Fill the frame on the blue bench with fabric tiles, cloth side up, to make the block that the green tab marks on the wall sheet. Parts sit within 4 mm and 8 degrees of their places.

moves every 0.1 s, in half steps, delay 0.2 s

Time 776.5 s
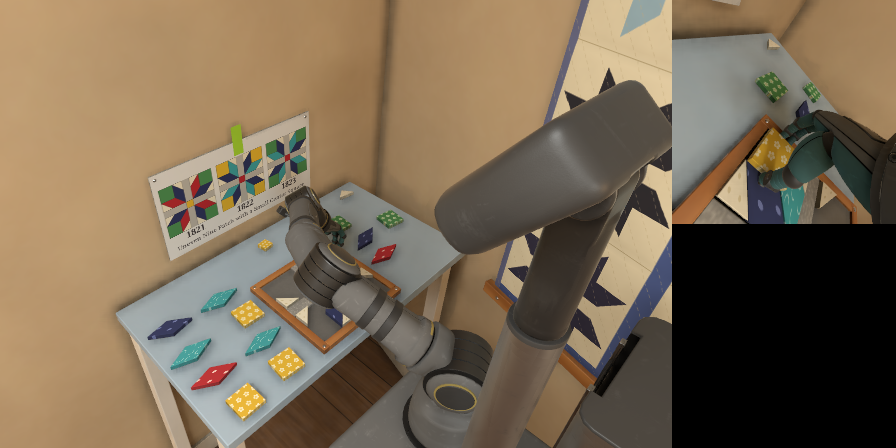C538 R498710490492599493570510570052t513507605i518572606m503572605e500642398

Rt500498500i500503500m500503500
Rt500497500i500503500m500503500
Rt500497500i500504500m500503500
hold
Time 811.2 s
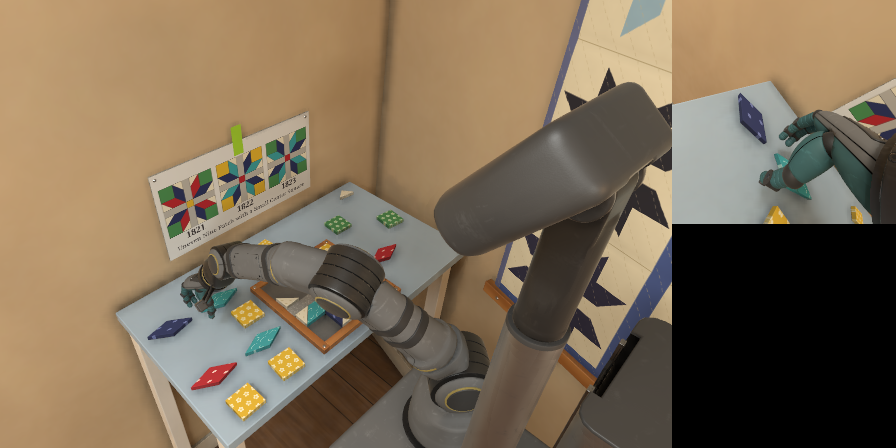C538 R428705435501600500417501556049t513508605i518570606m503570605e507624377

R449516482499496502500e471540496
R473516492
R489512498
hold
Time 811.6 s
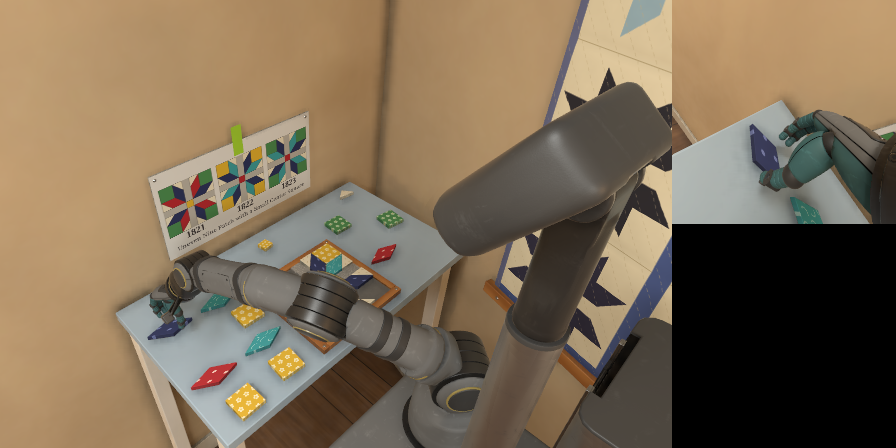C538 R414708430501600500416501554049t513508605i518570606m503570605e498635375

hold
hold
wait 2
R503498503
R505498504
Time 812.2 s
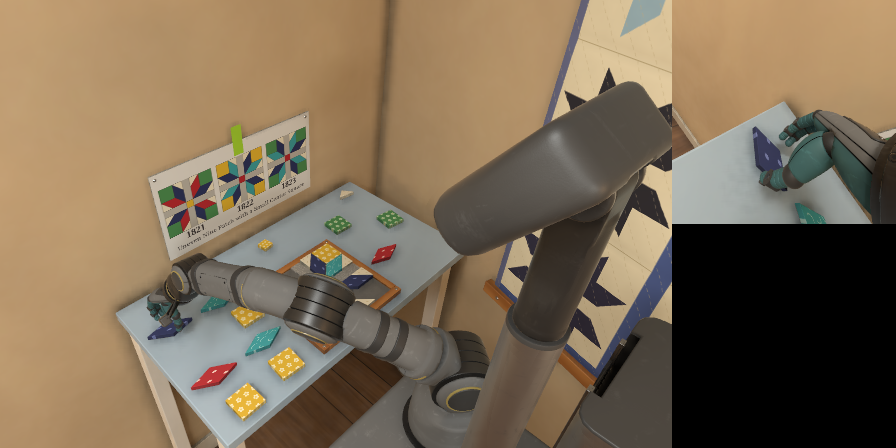C538 R413709430500600500416500554049t513508605i518570606m503570605e497636375

hold
hold
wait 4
R496510499
R491520498t500502500i500498500m500498500
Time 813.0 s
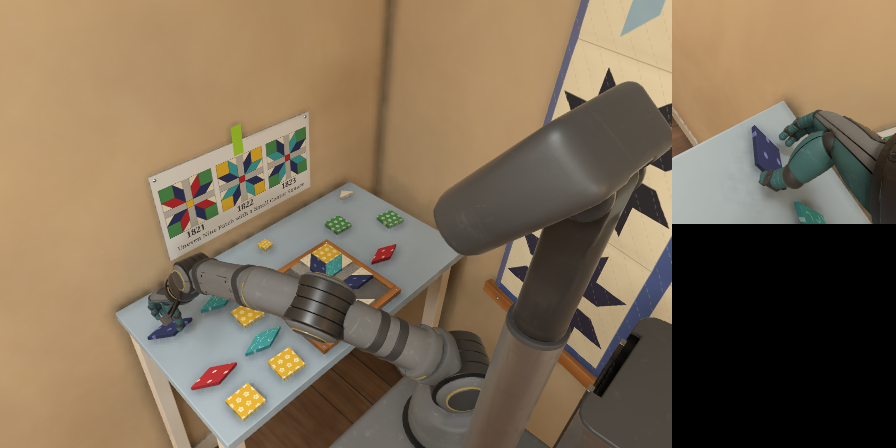C538 R414709430500600500416500554049t513508605i518570606m503570605e498636375

R490528499500502500500t500504500
R494526500t500502500
R499516502t500503500i500498500m500498500
R502508501t500499500i500499500m500499500
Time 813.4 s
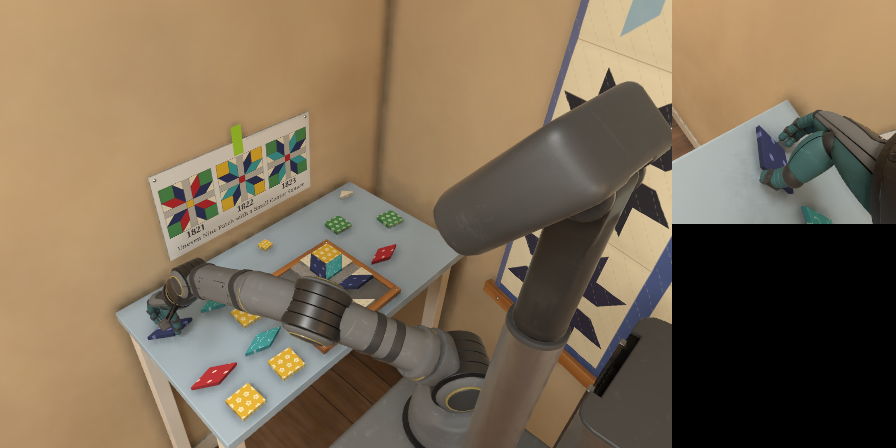C538 R412713430500600500416500554046t513511605i518569606m503569606e496638376

hold
Rt500502500i500498500m500497500
Rt500508500i500492500m500491500
Rt500512500i500488500m500488500
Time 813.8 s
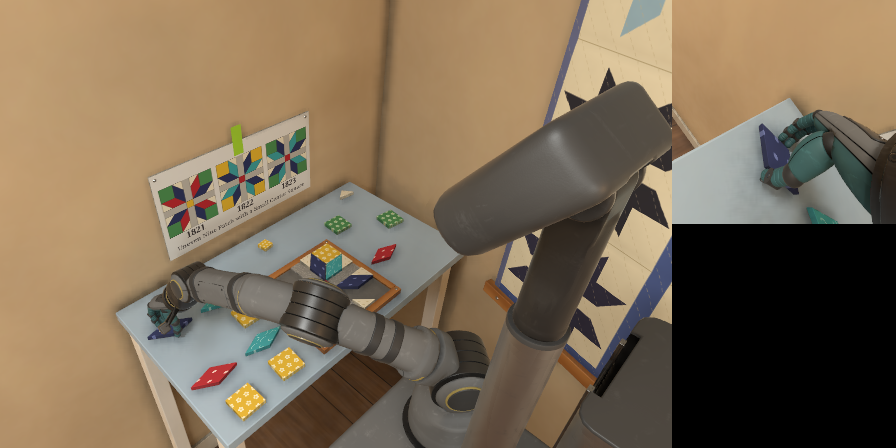C538 R412714430500600500416500555045t513511605i518568606m503568606e496639376

Rt500501500i500498500m500499500
Rt500505499i500499499m500500499
Rt500509498i500498498m500500498
Rm500498499
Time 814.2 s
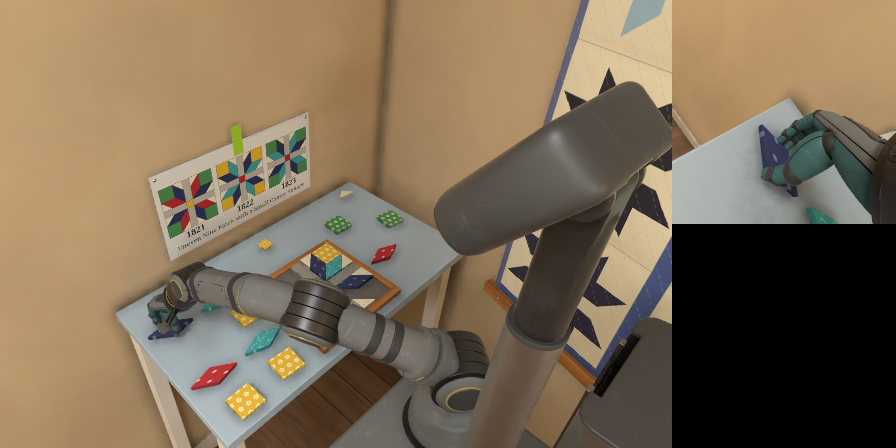C538 R412714430500600500416500554037t513513605i518563606m503562606e496639376

Rt500509499i500494499m500495499
hold
hold
R502488501
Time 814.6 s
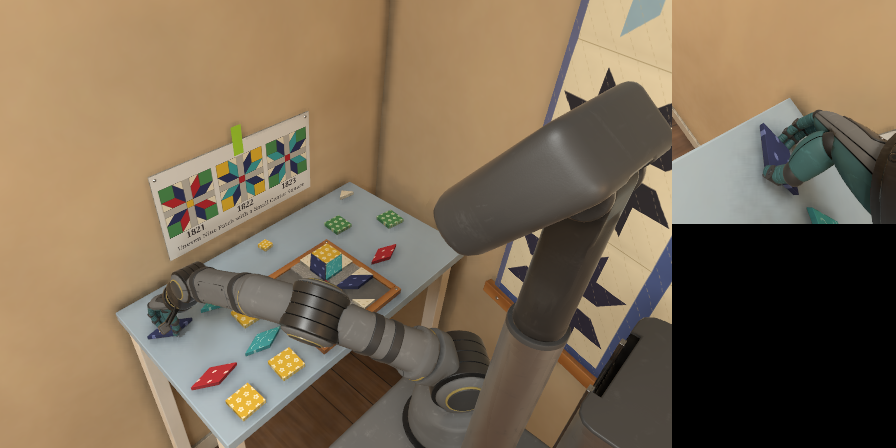C538 R412714430500600500416500554035t513516605i518563605m503563605e496639376

R506474502
R522456508
R545448518500504500500
R577456530500506500500
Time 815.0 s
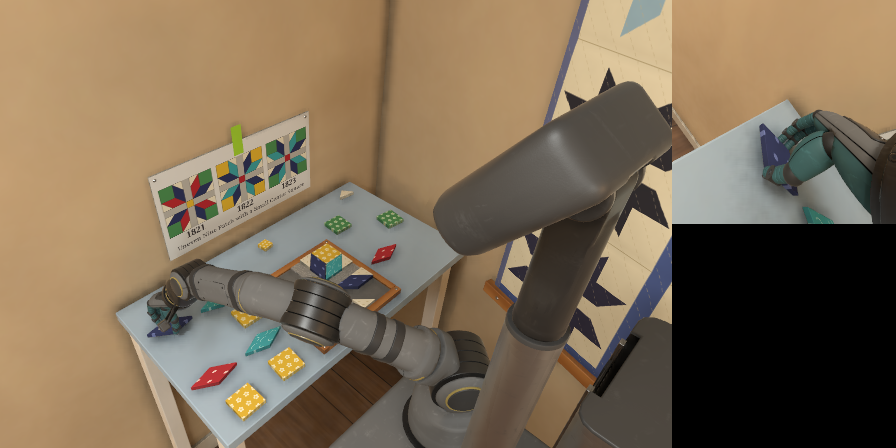C538 R413712430500600500416500554035t513515605i518562605m503562605e496638376

R602476541500508500500
R618492547500508500500
R621498550500510500500
R622500549498510499500
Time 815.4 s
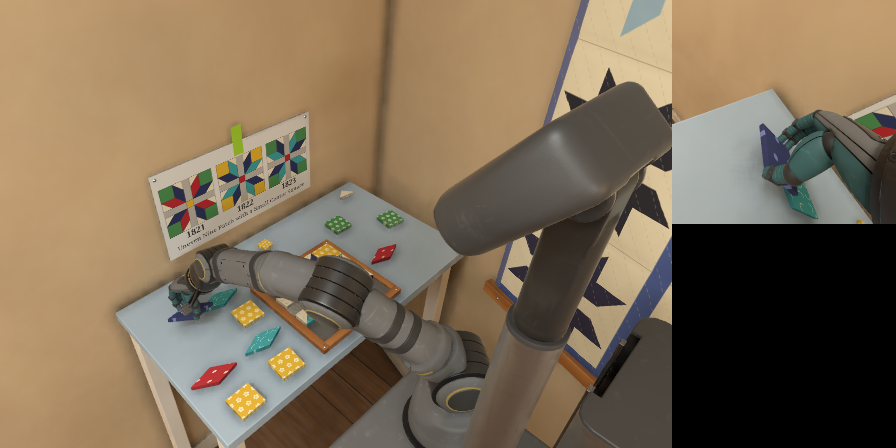C538 R427705435500600500418500557035t513515605i518562605m503562605e503628376

R622500549498510499500
R622500549498510499500e564460524
R621500547501510498500
R618500547501510498500
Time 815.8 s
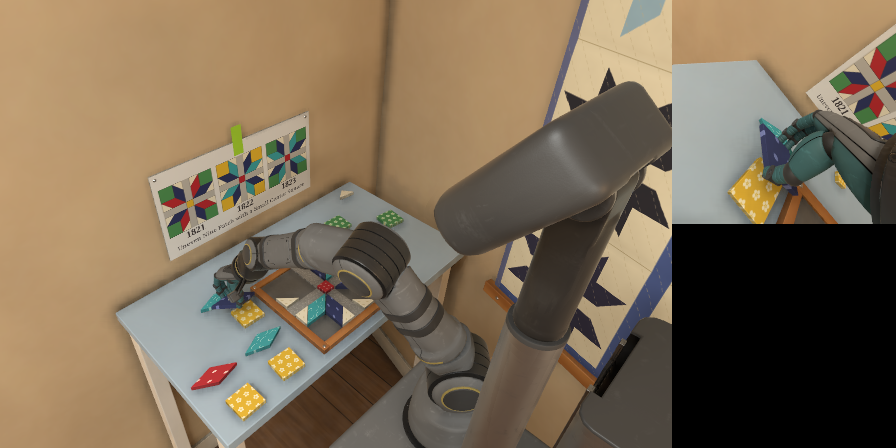C538 R448705443499600500422500562035t513515605i518562605m503562605e515618381

R614502546500508500500
R602504541498508499500
R584508534498506499500
R557510523
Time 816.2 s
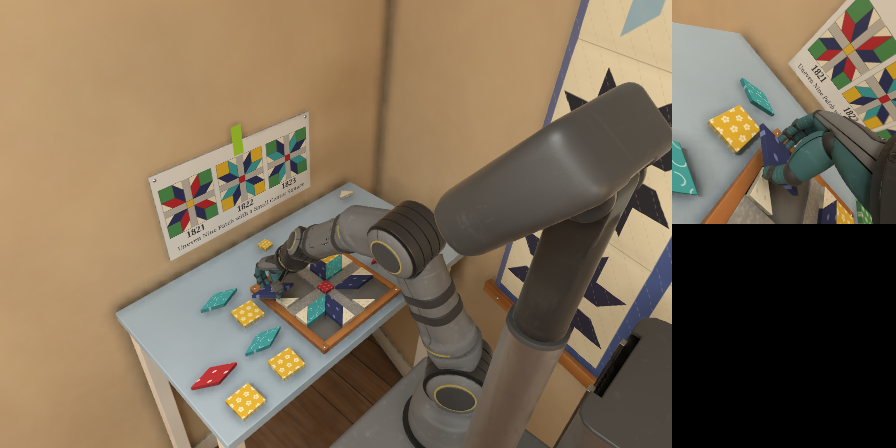C538 R470705451499600500425499567035t513515605i518562605m503562605e527612385

R535512515
R517510507500502500500
hold
Rt501510498
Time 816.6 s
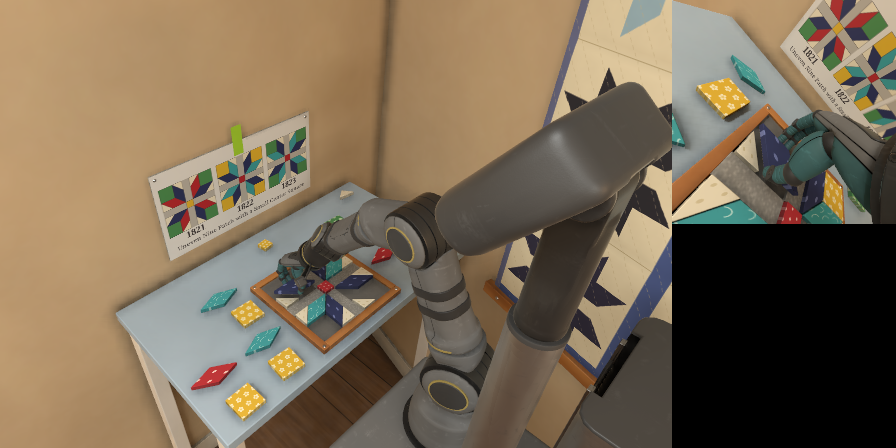C538 R480707455500600500427500568035t513515605i518562605m503562605e533610388

hold
hold
hold
hold
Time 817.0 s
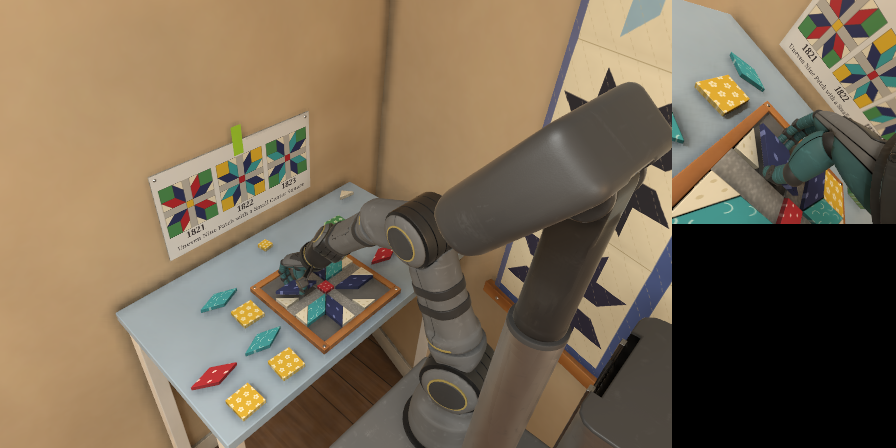C538 R480708455500600500427500569035t513515605i518563605m503562605e533610389

R497500500
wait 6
R502502501
R503504503500498500500
R503508503
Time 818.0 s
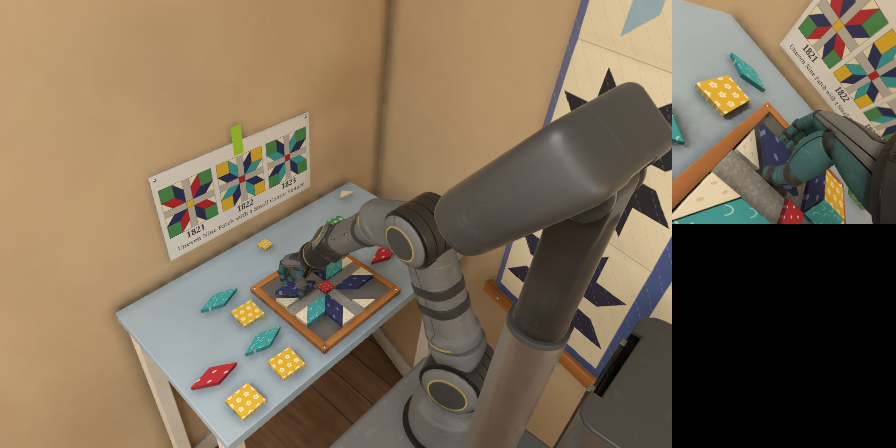C538 R480708455500600500427500569035t513515604i518563605m503562605e533610389

R503508503
R502508501
R502508501
R500508500
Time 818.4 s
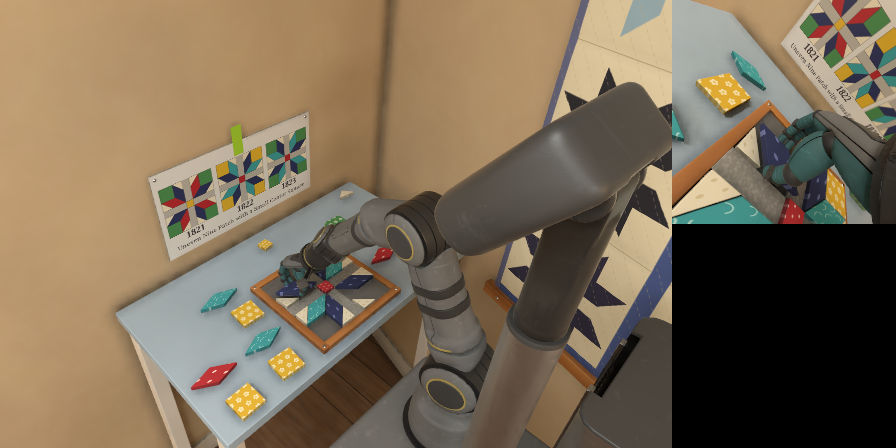C538 R480709455500600500427500568035t513515604i518563605m503562605e533611390

R500508497
R498506496
R500506497
hold
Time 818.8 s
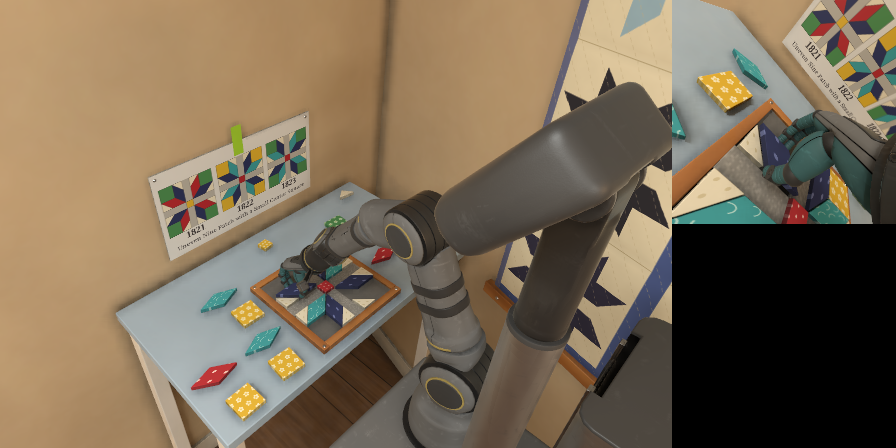C538 R480710455500600500427500568035t513515604i518563605m503562605e533611391

R500504500
R500504500t500505500i500497500m500498500
Rt500499500i500499500m500499500
Ri500501500m500501500
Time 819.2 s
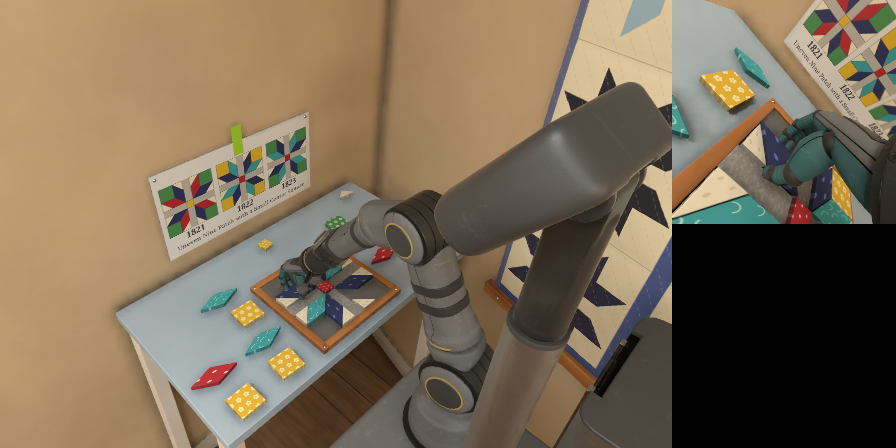C538 R480711455500600500427500568035t513515604i518563605m503562605e533611391

Rt500498500i500502500m500502500
Rt500498500i500503500m500503500
Rt500497500i500503500m500503500
Rt500495500i500503500m500503500
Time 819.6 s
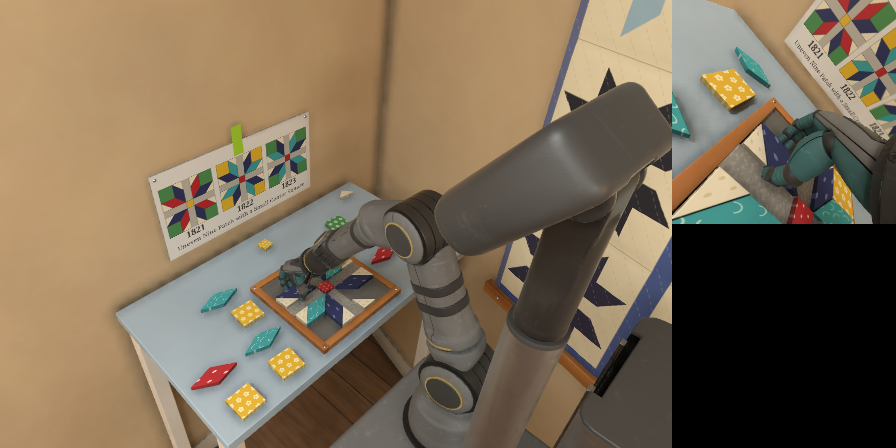C538 R480712455500600500427500568038t513514605i518564605m503564606e533611392

Rt500495500
Rt500495500i500501500
Rt500496500
hold
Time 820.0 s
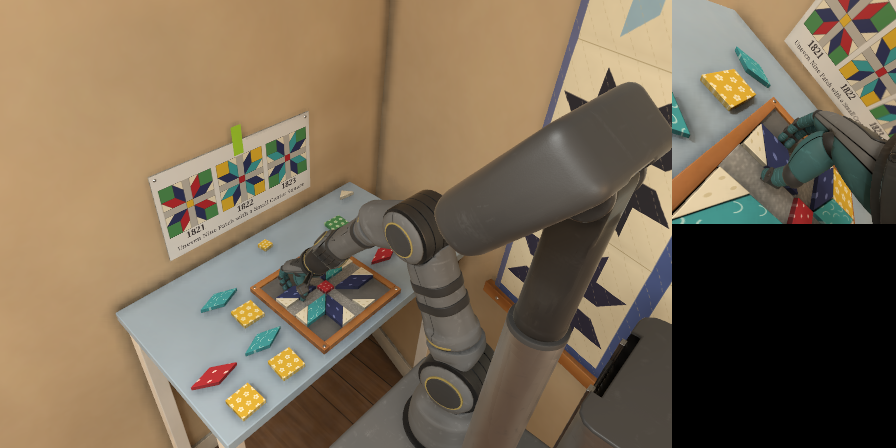C538 R480712455500600500427500568044t513511604i518567605m503567606e533611392

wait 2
R499490502
R497478497500502500500t500497500i500502500m500503500
R491468476501508498500t500499500i500503500
R483466453500516497500
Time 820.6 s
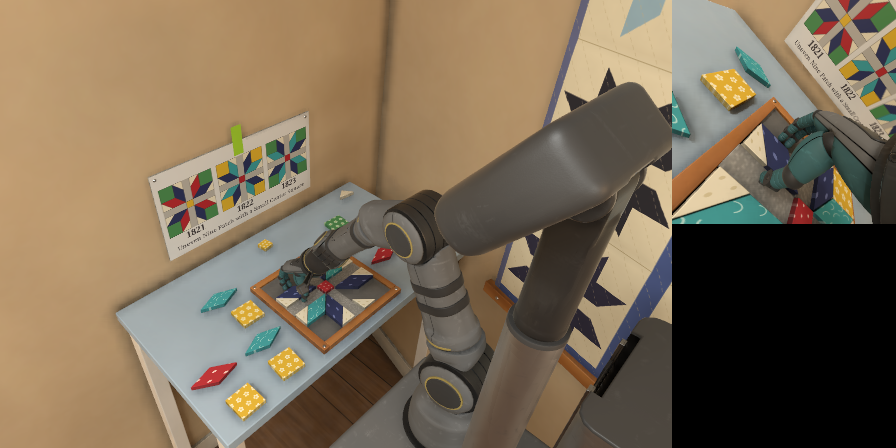C538 R480711455500600500427500568047t513508604i518568605m503568606e533611391

R476476436498522499500t500501500
R473488431500524500500
R471498430500526500500e473504418
R468502419500528500500
